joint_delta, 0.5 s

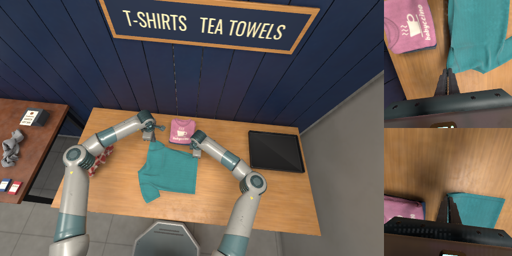R joints 82 28 -87 85 -97 89 -33, 675 -147 874, 0 0 -100, -100 -1 0, 4. L joints 90 23 -89 74 -90 91 -39, 720 133 939, 0 0 -100, -100 -1 0, 4. Torso joints 684. Base. Camera 286 -121 1970, 47 2 -88, 11 -99 4

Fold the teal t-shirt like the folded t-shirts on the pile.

R518510509532516521520496 L524516512545519527530502 B500500500
